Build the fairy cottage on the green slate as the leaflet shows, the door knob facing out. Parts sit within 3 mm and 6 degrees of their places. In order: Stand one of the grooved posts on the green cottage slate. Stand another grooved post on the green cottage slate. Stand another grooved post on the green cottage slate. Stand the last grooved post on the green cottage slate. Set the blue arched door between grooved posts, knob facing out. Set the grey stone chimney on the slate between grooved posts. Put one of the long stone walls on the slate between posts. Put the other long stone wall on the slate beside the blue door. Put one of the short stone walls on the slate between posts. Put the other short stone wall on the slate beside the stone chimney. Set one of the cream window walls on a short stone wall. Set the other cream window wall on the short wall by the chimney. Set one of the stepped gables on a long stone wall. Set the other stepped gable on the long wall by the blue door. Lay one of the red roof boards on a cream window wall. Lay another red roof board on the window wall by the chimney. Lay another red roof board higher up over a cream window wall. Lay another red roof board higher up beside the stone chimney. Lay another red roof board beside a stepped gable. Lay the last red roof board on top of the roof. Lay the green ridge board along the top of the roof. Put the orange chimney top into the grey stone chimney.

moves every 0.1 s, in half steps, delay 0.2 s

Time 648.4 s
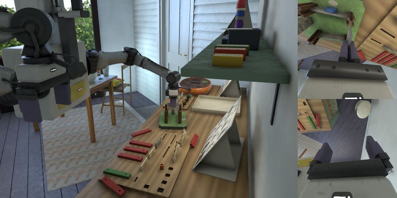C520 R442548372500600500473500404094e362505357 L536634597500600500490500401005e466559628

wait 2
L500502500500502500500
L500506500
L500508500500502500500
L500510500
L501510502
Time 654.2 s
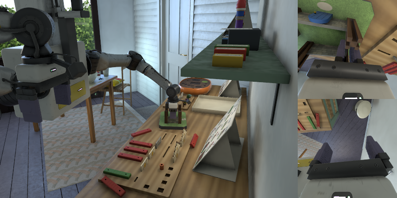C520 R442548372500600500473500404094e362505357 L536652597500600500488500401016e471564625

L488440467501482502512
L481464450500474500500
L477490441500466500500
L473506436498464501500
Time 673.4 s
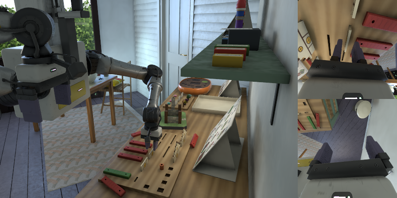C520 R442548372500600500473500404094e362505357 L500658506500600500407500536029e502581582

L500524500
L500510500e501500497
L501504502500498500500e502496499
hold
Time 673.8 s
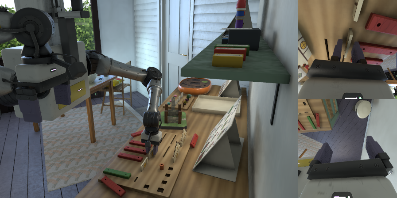C520 R442548372500600500473500404094e362505357 L500663506500600500407500536029e502583581

hold
L500500500500500500472
L500500500
hold
hold
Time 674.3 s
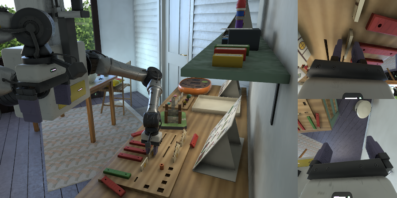C520 R442548372500600500473500404094e362505357 L500663507500600500407500535029e502583581

hold
hold
hold
hold
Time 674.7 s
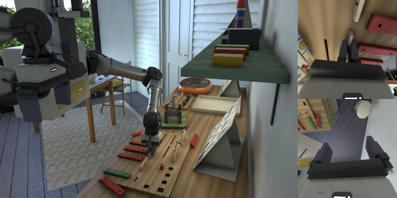C520 R442548372500600500473500404094e362505357 L500663507500600500407500536006e502583581

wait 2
L500490500
L500476500
L500460500
L501450502
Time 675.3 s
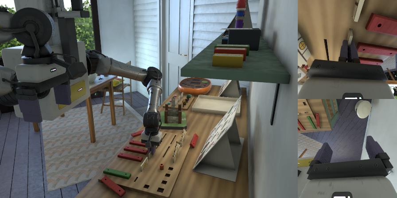C520 R442548372500600500473500404094e362505357 L500662506500600500407500536005e502582582

L506452513500492500500
L512460528500484500500
L516474545498476501500
L521482556500468500500
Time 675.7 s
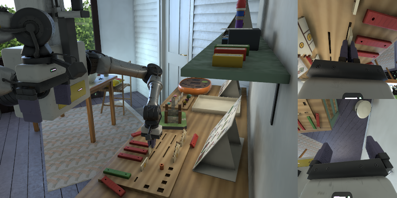C520 R442548372500600500473500404094e362505357 L501652508500600500405500532005e502577587

L524486561500464500500
L524486561500464500500e473478552
L525486562500464500500e472476551
L525486562500464500500
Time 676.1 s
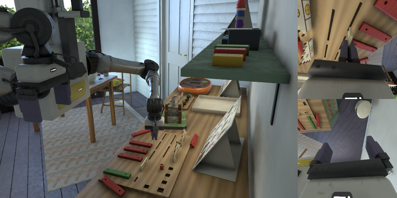C520 R442548372500600500473500404094e362506357 L506647521500600500400500508005e496573599

L525486562501464502500
L524486561500464500500
L524484561502464499500
L524486564502464499500
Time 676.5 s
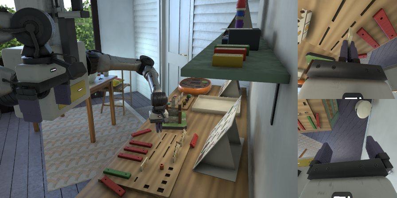C520 R442548372500600500473500404094e362506357 L511644534500600500402500480005e488569609

L525486562500464500500
L524486564500464500500
L525484562500464500500
L525486562500462500500
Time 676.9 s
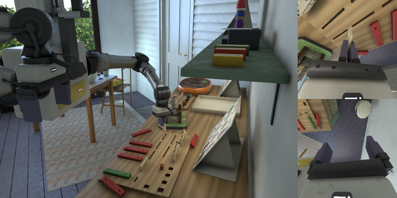C520 R442548372500600500473500404094e362506357 L517641548500600500411500454005e481565617

L525486562500464500500
L524486561500464500500
L524486561500464500500
L524486561500464500500e478480517
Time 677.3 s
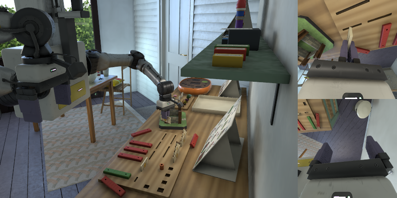C520 R442548372500600500473500404094e362506357 L523637564500600500430500429005e474563623

L524484564500464500500
L525484562502464499500
L523486562502464499500
L524486561500464500500
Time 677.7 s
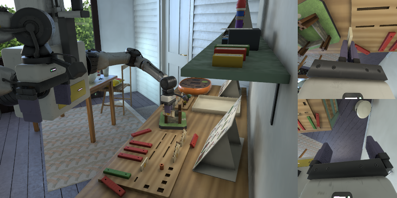C520 R442548372500600500473500404094e362505357 L527634576500600500449500414005e469559627

L525486562500464500500
L524488561500466500500
L519498553500470500500
L515512540500476500500
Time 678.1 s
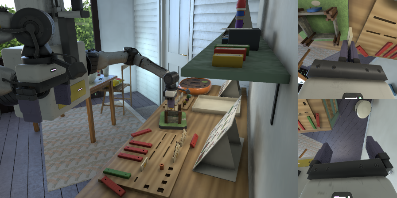C520 R442548372500600500473500404094e362505357 L533631589500600500475500403005e466558629

L510520522502486499500
L504522509
L501516502500498500500
L500510500
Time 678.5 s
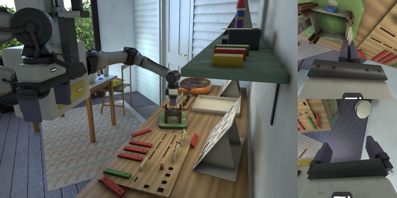C520 R442548372500600500473500404094e362505357 L536634597500600500489500401005e466559628

hold
hold
hold
hold
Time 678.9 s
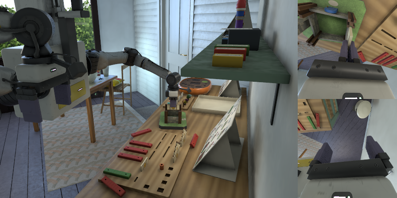C520 R442548372500600500473500404094e362505357 L536636597500600500490500400005e466559628

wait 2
L500504500500502500500
L497508499
L497510499
L500510500
L500510500
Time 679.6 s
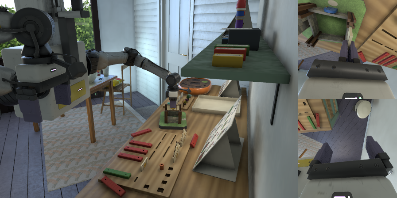C520 R442548372500600500473500404094e362505357 L535637597500600500489500401005e466560628

L500510500
L500510500
L500510500
L500510500
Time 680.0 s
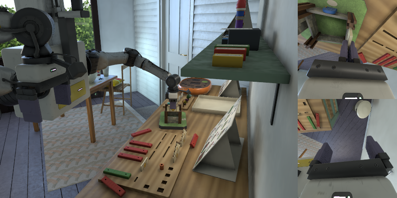C520 R442548372500600500473500404094e362505357 L535640597500600500489500401005e467560628

L500510500
L502510499
L502510499
L500510500
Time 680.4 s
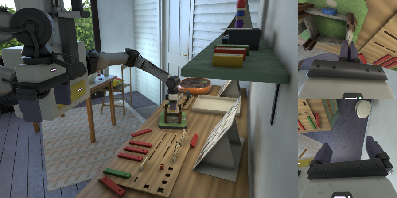C520 R442548372500600500473500404094e362505357 L536642597500600500489500401005e468561627

L498510501
L500510500
L500512500
L500510500
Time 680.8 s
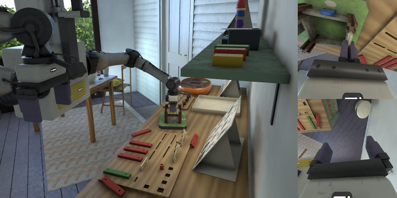C520 R442548372500600500473500404094e362505357 L536644597500600500489500401005e468562627

L500510500
L500510500
L500510500
L500508500
